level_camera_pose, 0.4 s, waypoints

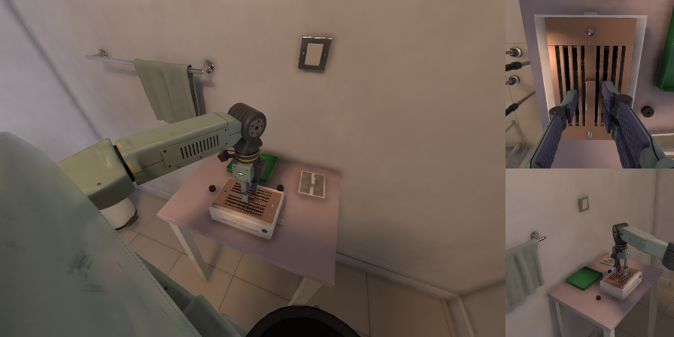R -16 447 373, 0 100 0, 37 0 93, 33. Base. Camera 555, 0 68 73, 100 0 0
R496612343500600500537500593033 B500500500

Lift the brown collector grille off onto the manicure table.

R496614343500600500536500593034
